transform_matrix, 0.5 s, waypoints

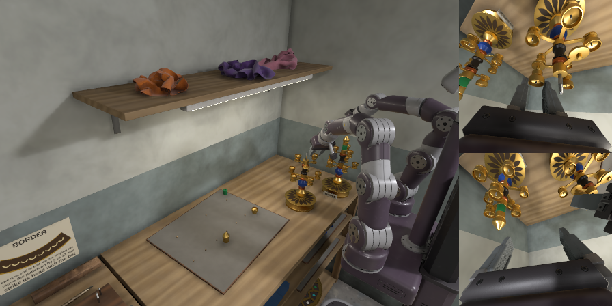R 372 -272 378, 59 -15 -79, 25 97 0, 94. L 427 -150 287, 45 -41 -79, 68 74 0, 30. Base. Camera -61 1011 843, 60 -67 -43, -74 -67 2
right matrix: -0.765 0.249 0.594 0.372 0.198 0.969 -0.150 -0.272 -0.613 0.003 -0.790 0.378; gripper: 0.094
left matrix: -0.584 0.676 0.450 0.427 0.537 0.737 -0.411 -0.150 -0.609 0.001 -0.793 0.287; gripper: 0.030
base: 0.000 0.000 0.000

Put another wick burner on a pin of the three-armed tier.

right matrix: -0.765 0.249 0.594 0.371 0.198 0.969 -0.151 -0.271 -0.613 0.002 -0.790 0.379
left matrix: -0.584 0.676 0.449 0.426 0.537 0.737 -0.411 -0.150 -0.609 0.001 -0.793 0.275; gripper: 0.021
